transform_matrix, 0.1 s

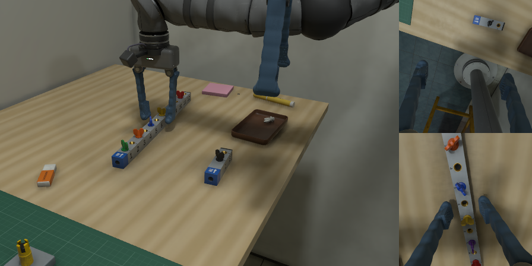R 654 -315 837, 0 0 -100, 88 -47 0, 46. L 492 -15 1030, 0 0 -100, -44 -90 0, 124. Camera 686 507 1207, -14 -88 -46, -99 15 1
right matrix: 0.471 0.882 -0.002 0.654 0.882 -0.471 0.002 -0.315 0.001 -0.003 -1.000 0.837; gripper: 0.046
left matrix: 0.897 -0.441 0.001 0.492 -0.441 -0.897 -0.001 -0.015 0.001 0.000 -1.000 1.030; gripper: 0.124

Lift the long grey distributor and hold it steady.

right matrix: 0.471 0.882 0.001 0.654 0.882 -0.471 0.002 -0.315 0.002 0.000 -1.000 0.819
